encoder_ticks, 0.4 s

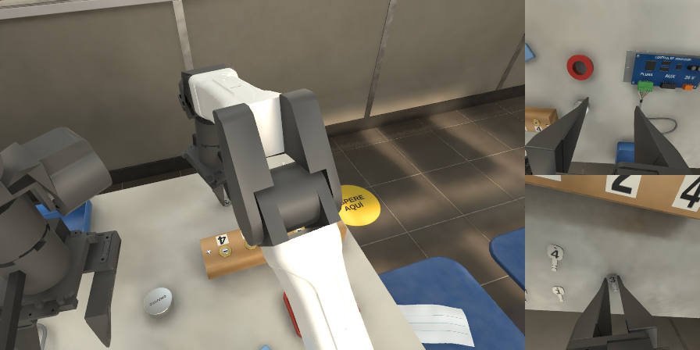R joints 11 53 51 65 87 -15, 538 -213 13, 17 8 -98, -44 90 0, 17. L joints 51 28 73 79 90 48, 268 -5 107, 0 -1 -100, 5 100 -1, 75. Camera 84 -195 492, 72 -15 -68, -22 -97 -2
2170,2650,2633,2789,3041,1875,17,2624,2364,2878,2944,3071,2594,75

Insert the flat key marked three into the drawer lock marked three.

2163,2644,2634,2823,3050,1911,15,2624,2364,2878,2944,3071,2594,75
